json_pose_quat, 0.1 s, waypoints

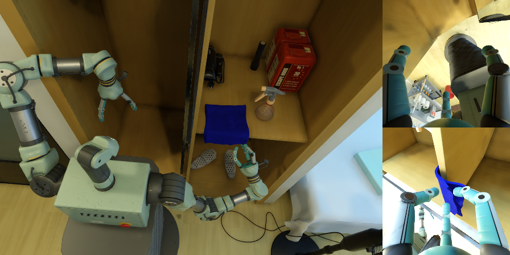R 358 -536 929, 72 45 53, 27 53 -81, 34, tips 0 -25 146, 21 12 146, -22 13 146. L 379 56 1146, 0 0 -100, 0 -100 0, 142, tips 0 82 147, 71 -41 147, -71 -41 147. Camera -264 -253 2003, 55 -2 -83, 6 -100 6
{"right": {"position": [0.358, -0.536, 0.929], "rotation": [0.822, -0.382, 0.298, -0.300], "gripper": 0.034, "thumb": [0.000, -0.025, 0.146], "index": [0.021, 0.012, 0.146], "middle": [-0.022, 0.013, 0.146]}, "left": {"position": [0.379, 0.056, 1.146], "rotation": [0.000, -1.000, -0.001, 0.000], "gripper": 0.142, "thumb": [0.000, 0.082, 0.147], "index": [0.071, -0.041, 0.147], "middle": [-0.071, -0.041, 0.147]}}

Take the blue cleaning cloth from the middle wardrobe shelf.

{"right": {"position": [0.367, -0.534, 0.932], "rotation": [0.822, -0.381, 0.301, -0.299], "gripper": 0.035, "thumb": [0.000, -0.026, 0.147], "index": [0.022, 0.013, 0.147], "middle": [-0.023, 0.013, 0.147]}, "left": {"position": [0.379, 0.057, 1.146]}}
